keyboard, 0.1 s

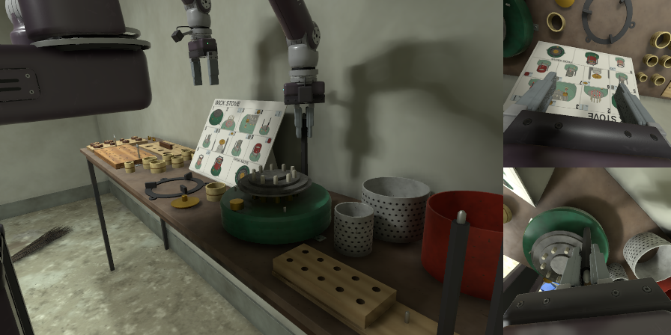R 124 148 793, 0 100 0, 100 0 -7, 15. L -147 13 1043, 1 100 0, -60 0 80, 94. Base. Camera 352, -2 28 96, 100 6 0

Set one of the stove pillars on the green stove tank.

R> x15
